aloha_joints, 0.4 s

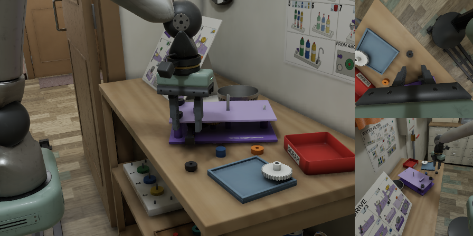R joints 40 10 14 112 -3 59 -75, 417 -201 898, 0 0 -100, -76 65 0, 40. Torso joints 354. Base. Camera 128 -935 1214, 32 88 -35, 93 -36 -5
[0.704, 0.168, 0.238, 1.947, -0.048, 1.032, -1.309, 0.36, 0.354, 0.000, 0.000, 0.000]

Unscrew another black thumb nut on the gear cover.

[0.576, 0.142, 0.173, 1.972, -0.027, 1.028, -0.422, 0.36, 0.354, 0.000, 0.000, 0.000]
